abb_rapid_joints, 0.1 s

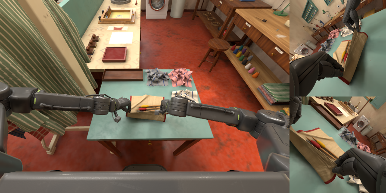R joints 49 45 -82 123 26 -77 78, 422 -100 874, -11 6 -99, 99 6 -11, 0, tips 14 35 105, 21 43 106, 5 41 106, -9 36 47, -18 35 42. L joints 80 49 -119 120 25 -36 68, 429 95 875, 0 -7 -100, -78 63 -4, 0, tips 13 -35 106, 22 -41 105, 7 -42 107, -9 -36 47, -18 -35 43. Torso joints 779. Base. Head 0 54. Camera 126 0 1439, 58 0 -82, 0 -100 0
T_ROB_R: MoveAbsJ [49.3,44.8,-81.5,122.8,25.6,-76.5,78.4], vmax, fine, tool0;
T_ROB_R: g_MoveTo 0.0;
T_ROB_R: Set_thumb [13.7,35.1,105.3];
T_ROB_R: Set_index [20.9,42.5,105.6];
T_ROB_R: Set_middle [4.6,40.7,106.3];
T_ROB_R: Set_ring [-8.8,35.8,46.8];
T_ROB_R: Set_little [-18.3,35.0,42.4];
T_ROB_L: MoveAbsJ [80.5,48.6,-118.6,120.1,24.7,-36.5,68.2], vmax, fine, tool0;
T_ROB_L: g_MoveTo 0.0;
T_ROB_L: Set_thumb [13.2,-35.0,105.8];
T_ROB_L: Set_index [22.4,-40.8,105.1];
T_ROB_L: Set_middle [7.3,-42.3,107.4];
T_ROB_L: Set_ring [-8.5,-35.8,46.7];
T_ROB_L: Set_little [-18.1,-34.8,42.9];
Set_torso [779.2];
Set_base [0.0,0.0,0.0];
Set_head [0.0,54.5];

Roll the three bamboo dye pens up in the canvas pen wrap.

T_ROB_R: MoveAbsJ [53.7,43.2,-82.9,117.5,32.1,-75.4,76.3], vmax, fine, tool0;
T_ROB_R: Set_thumb [13.8,50.2,99.6];
T_ROB_R: Set_index [18.0,35.5,103.2];
T_ROB_R: Set_middle [4.9,33.9,101.7];
T_ROB_R: Set_ring [-9.0,36.0,46.5];
T_ROB_R: Set_little [-17.7,34.2,43.1];
T_ROB_L: MoveAbsJ [84.4,44.3,-120.4,115.2,34.3,-36.1,65.9], vmax, fine, tool0;
T_ROB_L: g_MoveTo 0.2;
T_ROB_L: Set_thumb [13.3,-50.1,100.1];
T_ROB_L: Set_index [18.3,-33.9,102.5];
T_ROB_L: Set_middle [4.7,-33.1,102.8];
T_ROB_L: Set_ring [-8.7,-36.0,46.4];
T_ROB_L: Set_little [-17.5,-34.0,43.7];
Set_base [-0.1,0.0,0.0];
Set_head [0.1,54.4];
